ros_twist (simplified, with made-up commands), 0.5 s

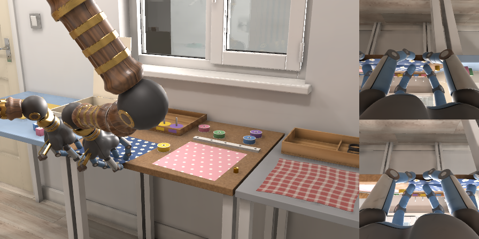R 549 -88 5, 64 0 -77, 54 71 45, 35, tips 0 -26 179, 27 0 179, 0 29 179, -29 -1 180. L 548 91 5, 65 0 -76, -54 70 -46, 35, tips 0 27 179, 28 0 179, 0 -28 179, -29 1 180. Base. Camera -432 -914 560, 82 48 -30, 50 -87 0

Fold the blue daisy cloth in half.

right_twist: {linear: {x: -0.001, y: 0.000, z: 0.015}, angular: {x: 0.00, y: 0.00, z: 0.00}}
right_gripper: {position: 0.011}
right_thumb: {thumb_x: 0.000, thumb_y: 0.016, thumb_z: -0.002}
right_index: {index_x: -0.011, index_y: 0.000, index_z: -0.002}
right_middle: {middle_x: 0.000, middle_y: -0.017, middle_z: -0.001}
right_ring: {ring_x: 0.013, ring_y: 0.001, ring_z: -0.002}
left_twist: {linear: {x: -0.001, y: -0.001, z: 0.016}, angular: {x: 0.00, y: 0.00, z: 0.00}}
left_gripper: {position: 0.000}
left_thumb: {thumb_x: 0.000, thumb_y: -0.036, thumb_z: -0.014}
left_index: {index_x: -0.047, index_y: 0.000, index_z: -0.021}
left_middle: {middle_x: 0.000, middle_y: 0.048, middle_z: -0.020}
left_ring: {ring_x: 0.047, ring_y: 0.000, ring_z: -0.020}
cmd_vel: {linear: {x: 0.000, y: 0.000}, angular: {z: 0.000}}
